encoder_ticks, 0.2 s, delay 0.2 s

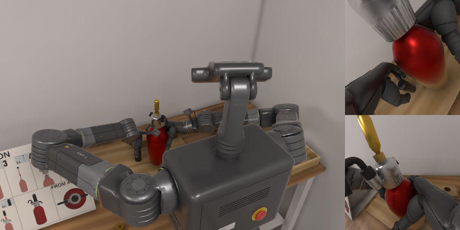R joints 60 45 -83 108 46 -20 89, 455 1 123, -12 82 -55, 99 14 -1, 96, tips 15 -27 114, 21 121 114, 4 122 115, -13 121 113, -28 117 92. L joints 89 34 -110 104 47 -48 66, 491 72 71, 0 0 -100, -91 42 0, 43, tips 15 -17 124, 24 -75 125, 6 -76 125, -10 -40 66, -21 -39 60. Torso joints 366. Base. Camera -443 359 1002, 71 -34 -61, -43 -90 1
2734,2563,1101,3281,2577,1816,3065,96,15,-27,114,21,121,114,4,122,115,-13,121,113,-28,117,92,3060,2438,792,3237,2587,1497,2799,43,15,-17,124,24,-75,125,6,-76,125,-10,-40,66,-21,-39,60,366,0,0,2048

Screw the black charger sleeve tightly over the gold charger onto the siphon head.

2727,2557,1106,3279,2568,1813,3069,96,15,-18,119,21,114,118,4,117,117,-12,121,112,-28,118,92,3060,2438,792,3237,2587,1496,2799,35,15,-19,124,24,-75,125,6,-74,125,-10,-39,66,-21,-38,60,366,0,0,2048
